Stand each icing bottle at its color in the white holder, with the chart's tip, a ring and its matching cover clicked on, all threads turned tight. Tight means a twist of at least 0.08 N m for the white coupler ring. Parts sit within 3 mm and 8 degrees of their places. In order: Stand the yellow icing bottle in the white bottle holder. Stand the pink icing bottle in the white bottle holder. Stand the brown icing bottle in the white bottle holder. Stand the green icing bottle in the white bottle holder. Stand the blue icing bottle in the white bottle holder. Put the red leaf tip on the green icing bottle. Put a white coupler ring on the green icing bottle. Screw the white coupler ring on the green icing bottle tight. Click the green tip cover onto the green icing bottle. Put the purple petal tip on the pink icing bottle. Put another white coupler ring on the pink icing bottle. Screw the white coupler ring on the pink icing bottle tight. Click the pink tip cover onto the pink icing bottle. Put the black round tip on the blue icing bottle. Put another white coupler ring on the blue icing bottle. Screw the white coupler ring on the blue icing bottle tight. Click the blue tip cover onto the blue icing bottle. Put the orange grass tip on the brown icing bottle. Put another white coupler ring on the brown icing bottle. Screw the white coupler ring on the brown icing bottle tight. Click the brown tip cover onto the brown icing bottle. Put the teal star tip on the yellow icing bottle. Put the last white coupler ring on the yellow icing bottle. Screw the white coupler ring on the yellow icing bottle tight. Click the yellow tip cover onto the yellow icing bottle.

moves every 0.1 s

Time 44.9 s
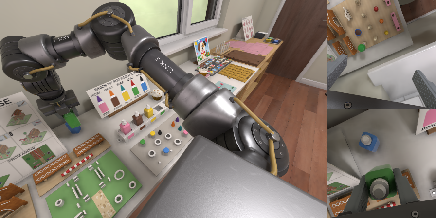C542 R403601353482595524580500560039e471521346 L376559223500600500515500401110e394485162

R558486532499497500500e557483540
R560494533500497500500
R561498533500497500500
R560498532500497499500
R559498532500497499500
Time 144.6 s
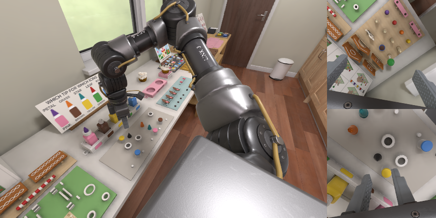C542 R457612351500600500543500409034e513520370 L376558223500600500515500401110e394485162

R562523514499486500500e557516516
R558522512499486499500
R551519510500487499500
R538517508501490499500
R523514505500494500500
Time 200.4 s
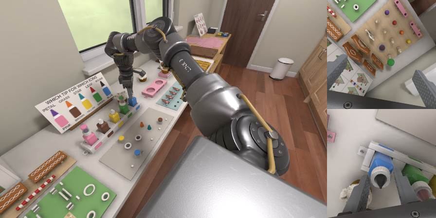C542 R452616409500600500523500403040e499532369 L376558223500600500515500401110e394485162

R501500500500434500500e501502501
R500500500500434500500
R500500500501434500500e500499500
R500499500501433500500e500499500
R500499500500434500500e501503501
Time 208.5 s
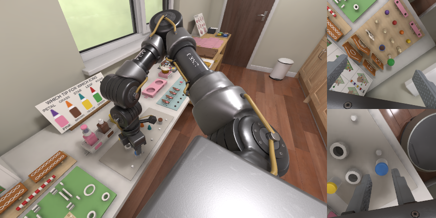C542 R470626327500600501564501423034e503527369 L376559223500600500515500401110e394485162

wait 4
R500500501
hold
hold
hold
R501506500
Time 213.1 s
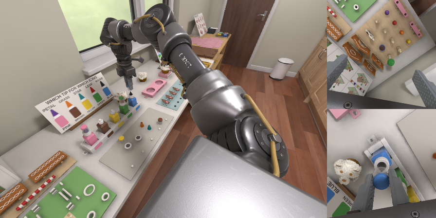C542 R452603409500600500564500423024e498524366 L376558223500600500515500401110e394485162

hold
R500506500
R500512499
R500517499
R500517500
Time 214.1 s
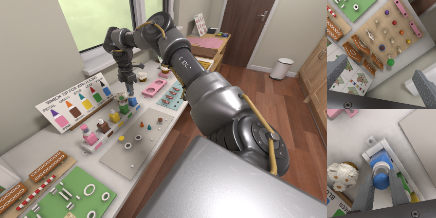C542 R452611409500600500564501423024e498529368 L376558223500600500515500401110e393485163

R500514500e500510503
R500514500e499507502
Re500507502
hold
hold
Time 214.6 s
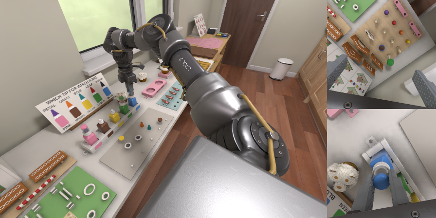C542 R452611410499600501564501423024e498530369 L376558223500600500515500401110e393485163

hold
R500509500
R500506500
R500503500
R500500500499500499512
R500499500
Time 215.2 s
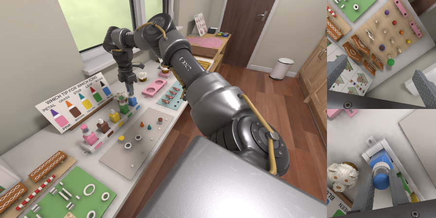C542 R452611409500600500564500423024e498529368 L376558223500600500515500401110e394485162

R500499500500500500500
hold
R500498500
R500490500
R500480499500498500500
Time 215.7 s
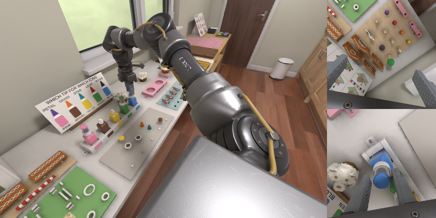C542 R452610409500600500564500423036e498529367 L376558223500600500515500401110e394485162

R501470496500491500500
R505468490500483500491
R512485476500474499500
R519508463500469499500
R523528453500468500500
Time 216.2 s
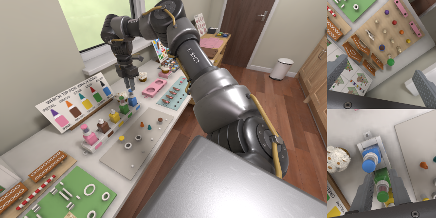C542 R456602401501600500584499446027e507520368 L376558223500600500515500401110e394485162

R524536450499469501500
R524538450499470501500
R523537451499471500500e528519512
R521534455500473500500e520518509
R517529462500477500500e513515507
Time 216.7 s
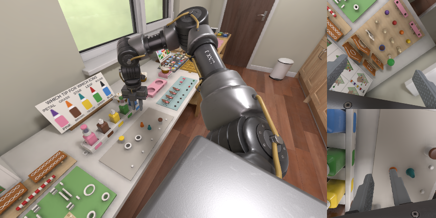C542 R467619378500600501600500492027e523526374 L376558223500600500515500401110e394485162

R513523474499483500500e507515505
R508517484499489500500e505516505
R504510493499494500500e504514504
R501504498
hold
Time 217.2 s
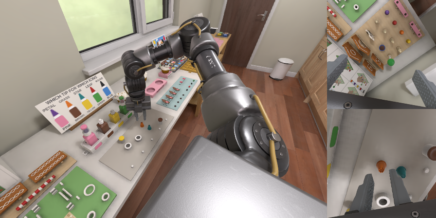C542 R470626371500600500599500510027e526532375 L376558223500600500515500401110e394485162

hold
hold
R500507500
R500514500
R500522500
R500524500
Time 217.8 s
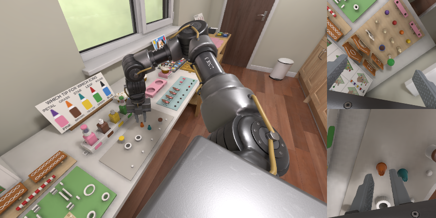C542 R470630371500600500600500510027e525535376 L376558223500600500515500401110e394485162

R500522500
R500517499
R500509500
hold
hold
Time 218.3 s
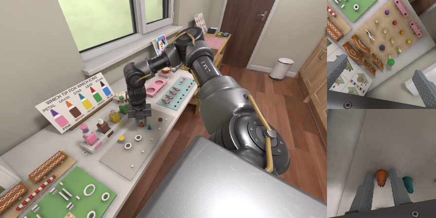C542 R470637371500600500600500510027e524539377 L376558223500600500515500401110e394485162

R500500500500500500486
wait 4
R500500500500500500495
hold
hold
R498492499
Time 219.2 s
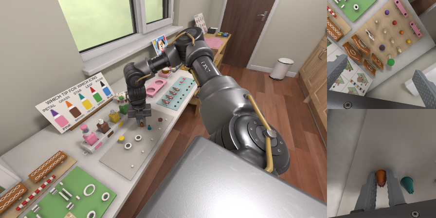C542 R470637371500600500600500510017e524539377 L376558223500600500515500401110e394485162

R493484498500498500500
R481477495500495500500
R469475491500491499500
R458471489500489500500
R452468487501487500500
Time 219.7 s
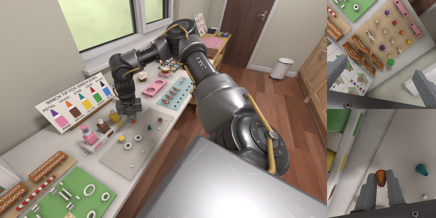C542 R458626367500600500598500521017e515533374 L376558223500600500515500401110e394485162

R449466487500486500500
R450466487500486500500
R450466487500486500500
R450467487500486500500
R454472488500487500500
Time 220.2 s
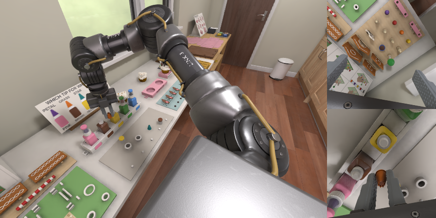C542 R434610361501600500590499543017e494524364 L376558223500600500515500401110e394485162

R461480489500488501500
R474494493500490501500
R487506497500493501500
R497510500500496500500
hold
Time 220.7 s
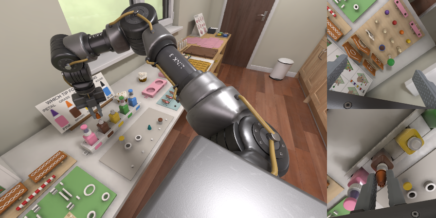C542 R425609359500600500584500555017e484522357 L376558223500600500515500401110e394485162

hold
hold
hold
hold
R501504500
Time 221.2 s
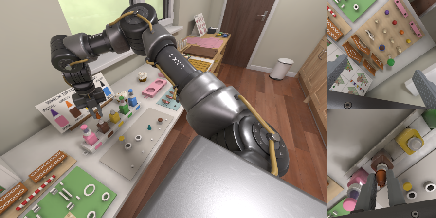C542 R425609359500600500584500555017e484523358 L376558223500600500515500401110e394485162

R502507499
R502509499
R501509499
R500509500
R500508500
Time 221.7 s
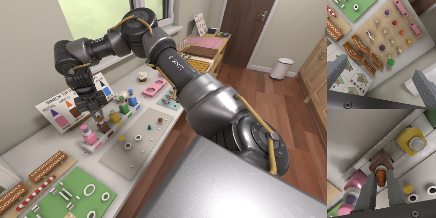C542 R425613359500600500584500555017e484525359 L376558223500600500515500401110e394485162

R500505500
R500502500500500500512
hold
hold
hold
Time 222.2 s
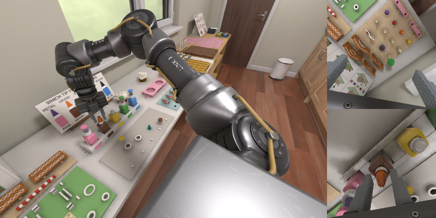C542 R425614359500600500584500555029e484526359 L376558223500600500515500401110e394485162

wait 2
R500490500
R500480499500498500500e503484495
R501473499500489500500
R503476497500478500512
R508485495500466500500
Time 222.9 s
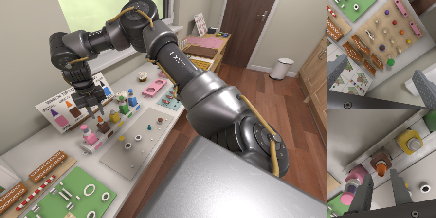C542 R426606358500600500576500565031e485519357 L376558223500600500515500401110e394485162

R513496492500459500500
R519506490500456500500
R522512487500455500500
R523514486500455500500
R523515485500455500500
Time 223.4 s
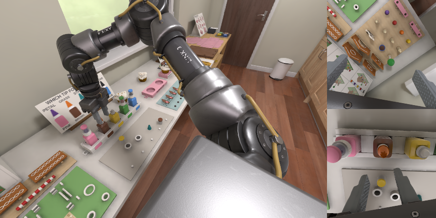C542 R433608354500600500523500597041e492516359 L376558223500600500515500401110e394485162

R523515485500456500500e513505510
R523515485500456499500
R523515486499456499500
R523515486499455500500
R523515485499455500500e512511510
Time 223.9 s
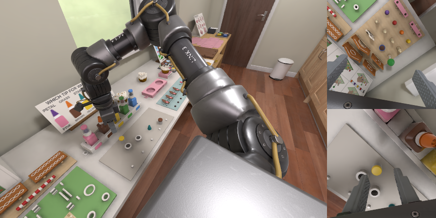C542 R445616346500600500446500584041e497518363 L376559223500600500515500401110e394485162

R523515485500455500500e510512510
R523515486500455500500
R523515487500456500500
R520514488500460500500
R517512489500465499500
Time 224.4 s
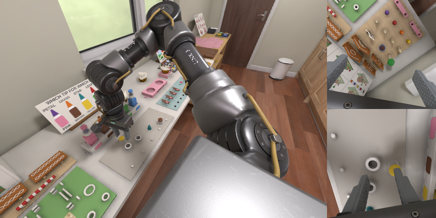C542 R455623340500600500404500528041e501522366 L376559223500600500515500401110e394485162

R511510492500473499500
R506508496500482500500
R502505499500491500500
R501502500500496500500
hold
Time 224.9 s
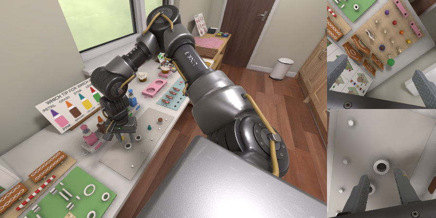C542 R458626338500600500400500499041e501524367 L376559223500600500515500401110e394485162

hold
hold
R499507500
R499514500
R500522500e496524506
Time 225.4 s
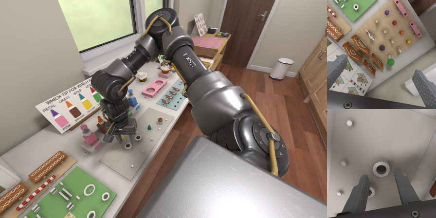C542 R458628338500600500400500499041e500526367 L376559223500600500515500401110e393485162

R500525500
R501523500
R500518500
R500510500
hold
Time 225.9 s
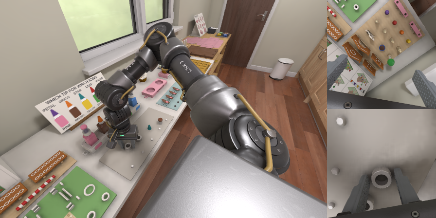C542 R458638338500600500400500499041e498535369 L376558223500600500515500401110e394485162

hold
R500499500500500500484
hold
hold
hold
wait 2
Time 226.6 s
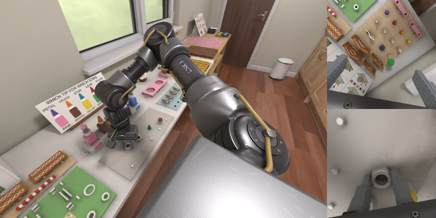C542 R458637338500600500400500499031e498535369 L376558223500600500515500401110e394485162

R501492500
R500481500500501500500
R498467501500502500500
R494457504500503500500
R486450509500504500500
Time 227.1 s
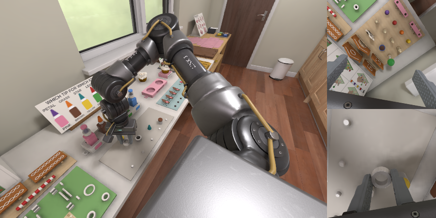C542 R457627338500600500400500501031e501527368 L376558223500600500515500401110e394485162

R477449515499504500500
R466456521499504500500e495472486
R459464526500504500500
R454472529501504500500
R452476530501504500500
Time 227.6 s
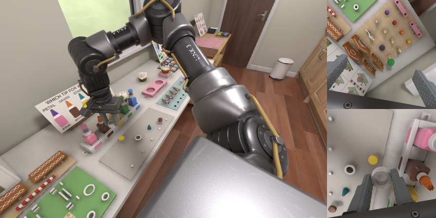C542 R444608347500600500400500507031e498516362 L376558223500600500515500401110e394485162

R454482529500504500500
R460488525500504500500
R473500518
R485510510501502501500
R496512504
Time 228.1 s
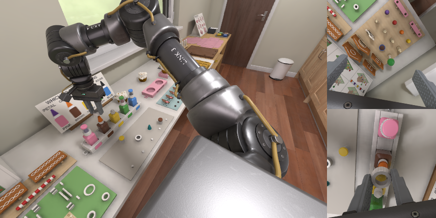C542 R426603359500600499401500513031e486517356 L376558223500600500515500401110e394485162

hold
hold
hold
hold
hold
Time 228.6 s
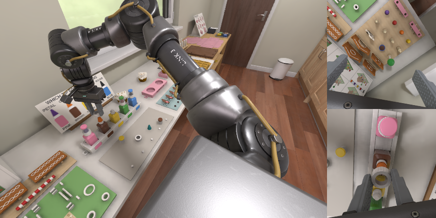C542 R425605359500600500401500514031e485518356 L376558223500600500515500401110e394485162

R500505500
R500509500
R500514499
R500516500
R500516500
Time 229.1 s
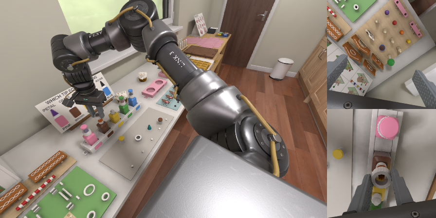C542 R425609359500600500401500514031e485520357 L376558223500600500515500401110e394485162

R500514500
R500510500
R500508500500504500500
R500505500500524500500
R500502500500547500500
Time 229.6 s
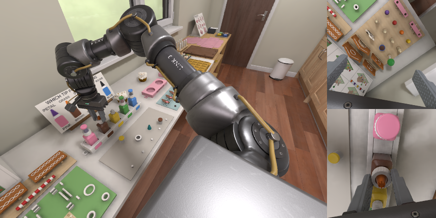C542 R425614359500600500403500523031e484524358 L376558223500600500515500401110e394485162

R500501500500563500500
R500501500500567500500e500509504
R500501500500568500500e499503501
R500501499500567500500e500499500
R500501499500568500500e500501500
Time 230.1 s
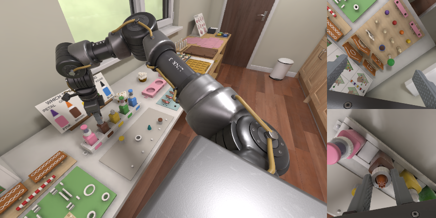C542 R425615359500600500473500596031e484527359 L376559223500600500515500401110e394485162

R500501500500567500500e499501500
R500501500500568500500e499502500
R499501500500567500500e500501500
R500501500500567500500e501502501
R500501500500567500500e500500500
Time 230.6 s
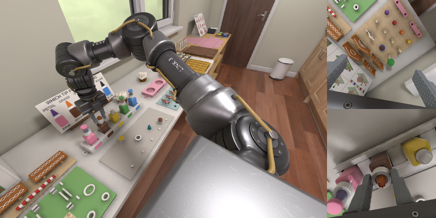C542 R425615359500600500573500568031e484528360 L376558223500600500515500401110e394485162

R500501500500567500500e499501500
R499501500500567500500e499499499
R500501500500567500500e499501500
R500501500500568500500e499499499
R500501500500568500500
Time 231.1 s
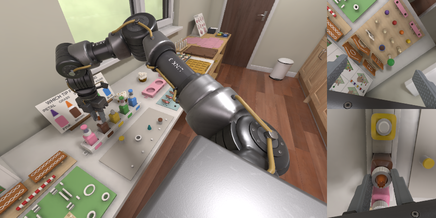C542 R425615359500600500594500466031e484528359 L376558223500600500515500401110e394485162

R500501500500567500500e500500500
R500501500500567500500e500500500
R500501500500567500500e499498499
R500501499500567500500e500501500
R500501499500567500500e500501500
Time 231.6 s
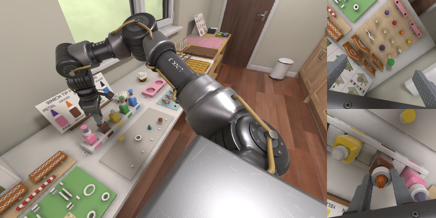C542 R425615359500600500513500401031e484528359 L376559223500600500515500401110e394485162

R500501499500567500500e500504501
R500501500499563500500e500502501
R500501500499543500500
R500501500500520500500
hold
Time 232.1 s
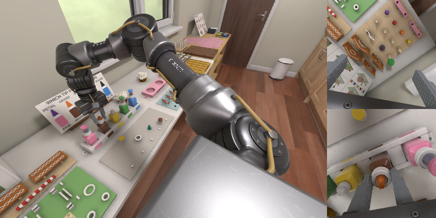C542 R425615359500600500436500423031e484528360 L376558223500600500515500401110e394485162

hold
hold
R500501499500500500510
R500501499500500500509
hold
hold
